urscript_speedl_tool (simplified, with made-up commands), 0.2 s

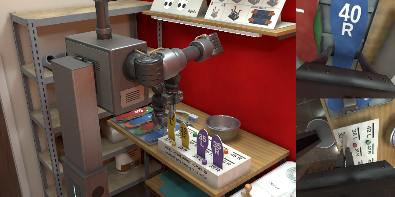R 101 754 1574, 0 100 0, 80 0 60, 4. L 38 954 1742, 0 100 0, 53 0 -85, 81. Base. Camera 1722, -1 39 92, 100 4 0

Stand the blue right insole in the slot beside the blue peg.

right: speedl(in_tool([-0.001, -0.005, 0.023, 0.00, 0.00, 0.00]), a=5)
right: rq_move(254)
left: speedl(in_tool([0.003, -0.002, -0.001, 0.00, 0.00, 0.00]), a=5)
left: rq_move(114)
set_base([0.000, 0.000, 0.00])
